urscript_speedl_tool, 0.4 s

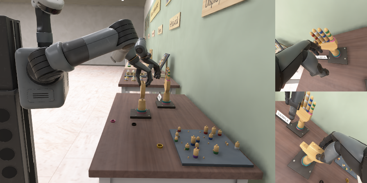R 40 222 1142, -2 100 4, 99 1 11, 19, tips 18 28 123, 25 65 124, 6 63 124, -14 62 121. L 111 214 1338, 0 100 -1, -81 0 -59, 67, tips 17 -4 123, 27 -88 124, 6 -88 125, -16 -88 121. Base. Camera 1156, 1 23 97, 100 -3 0

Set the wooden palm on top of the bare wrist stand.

speedl(in_tool([0.000, 0.001, 0.022, 0.00, 0.00, -0.01]), a=5) # right
rq_move(243) # right
set_thumb([0.000, 0.000, 0.000]) # right
set_index([0.000, 0.000, 0.000]) # right
set_middle([0.000, 0.000, 0.000]) # right
set_ring([0.000, 0.000, 0.000]) # right
speedl(in_tool([0.000, 0.000, 0.000, 0.00, 0.00, 0.00]), a=5) # left
rq_move(75) # left
set_thumb([0.000, 0.000, 0.000]) # left
set_index([0.000, 0.000, 0.000]) # left
set_middle([0.000, 0.000, 0.000]) # left
set_ring([0.000, 0.000, 0.000]) # left
set_base([0.000, 0.000, 0.000])
